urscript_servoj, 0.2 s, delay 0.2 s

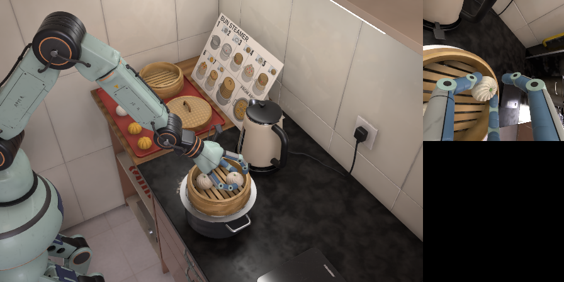R joints 29 26 114 3 -15 63, 534 -326 187, 63 -41 -66, -19 -90 38, 43, tips 0 -31 147, 22 13 146, -27 16 147. Torso joints 281. Base. Camera 38 -1018 1159, 36 61 -70, 86 -51 0
servoj([0.5136, 0.4604, 1.9817, 0.0443, -0.2627, 1.0918])
rq_move(177)
set_thumb([0.000, -0.031, 0.147])
set_index([0.022, 0.013, 0.146])
set_middle([-0.027, 0.016, 0.147])
set_torso([0.281])
set_base([0.000, 0.000, 0.0000])

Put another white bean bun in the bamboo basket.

servoj([0.5096, 0.5259, 1.9872, 0.0441, -0.3332, 1.0948])
rq_move(179)
set_thumb([0.000, -0.029, 0.146])
set_index([0.024, 0.014, 0.146])
set_middle([-0.026, 0.014, 0.147])
